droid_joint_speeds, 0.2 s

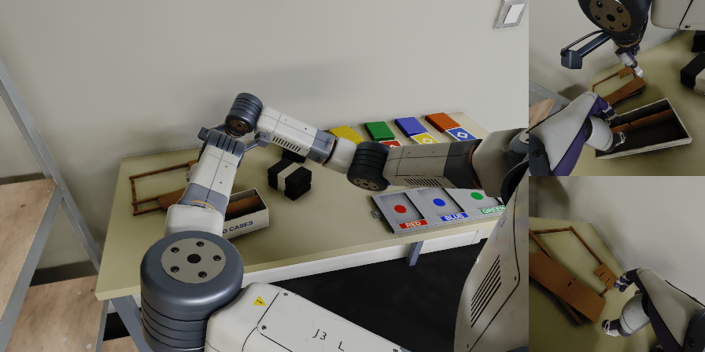R joints 55 18 -26 67 8 -83 37, 747 -282 84, 4 -5 -100, 91 -41 6, 65, tips 15 7 124, 23 87 126, 6 87 125, -10 40 66, -22 39 59. L joints 96 4 -104 70 74 -50 51, 648 -116 116, -2 -5 -100, -90 44 -1, 7, tips 15 -31 124, 16 -62 125, 6 -44 75, -10 -41 66, -21 -39 59. Torso joints 682. Base. Camera 241 364 671, 39 -67 -63, -88 -48 -3

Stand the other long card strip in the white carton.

[0.07, -0.22, -0.01, -0.48, -0.13, 0.15, 0.26, 0.32, 0.000, 0.000, 0.000, 0.000, 0.000, 0.000, 0.000, 0.000, 0.000, 0.000, 0.000, 0.000, 0.000, 0.000, 0.000, 0.02, 0.11, 0.12, -0.01, 0.29, -0.29, 0.08, 0.93, 0.000, 0.000, 0.000, 0.000, 0.000, 0.000, 0.000, 0.000, 0.000, 0.000, 0.000, 0.000, 0.000, 0.000, 0.000, 0.000, 0.000, 0.000, 0.00]
